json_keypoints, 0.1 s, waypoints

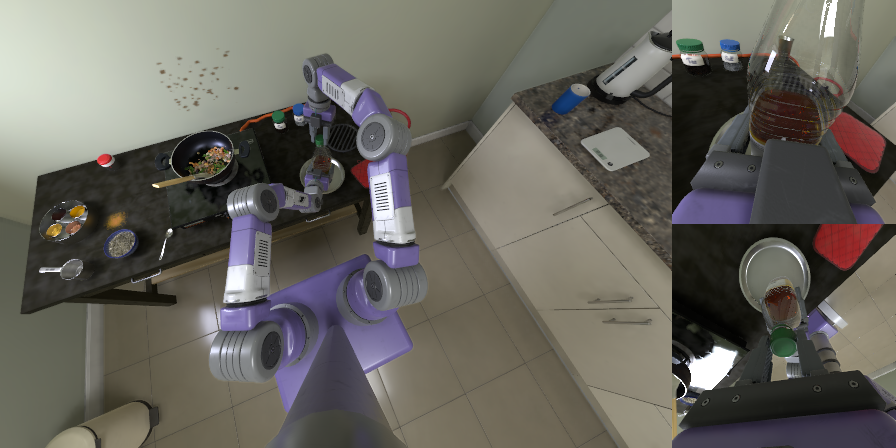R 579 -204 282, -12 10 -99, -64 -76 0, 36. L 588 -208 110, 79 -56 -25, -58 -82 0, 76. Camera 22 -23 917, 34 -15 -93, -40 -92 0
{"right": {"points": [593.0, -215.7, 400.4, 596.9, -182.3, 281.9, 561.0, -224.9, 281.8]}, "left": {"points": [492.8, -141.5, 140.6, 560.0, -247.6, 110.2, 615.4, -169.1, 110.4]}}

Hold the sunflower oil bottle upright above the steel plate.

{"right": {"points": [593.1, -215.7, 397.4, 594.7, -185.1, 278.9, 563.6, -221.9, 278.8]}, "left": {"points": [492.1, -141.6, 139.6, 560.8, -245.5, 109.3, 612.9, -171.7, 109.2]}}
